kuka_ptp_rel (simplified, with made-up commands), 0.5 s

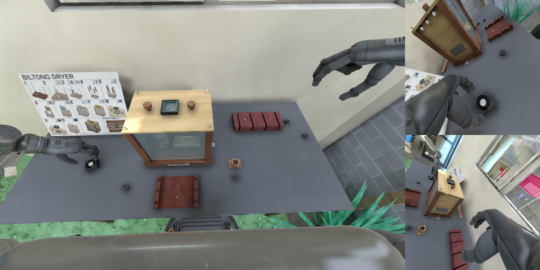R joints 106 90 -80 109 125 -70 -33, 381 -344 373, 12 17 -98, 56 80 21, 61, tips 15 9 125, 24 84 125, 6 84 126, -10 40 66, -22 39 60. L joints 50 86 -75 85 133 -57 -94, 350 475 59, 1 0 -100, -36 93 0, 61, tips 15 -9 124, 24 -84 126, 6 -85 125, -10 -40 66, -22 -39 60. Torso joints 279. Base. Head -2 54. Camera 87 -2 616, 55 -2 -84, -3 -100 0

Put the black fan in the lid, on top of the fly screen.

R: PTP_REL {A1 -0.02, A2 -0.11, A3 0.00, A4 -0.02, A5 -0.05, A6 0.06, A7 0.08}
R: GRIP(60.3)
L: PTP_REL {A1 -0.68, A2 -0.85, A3 -0.24, A4 -1.15, A5 0.31, A6 0.42, A7 -0.67}
L: GRIP(60.8)
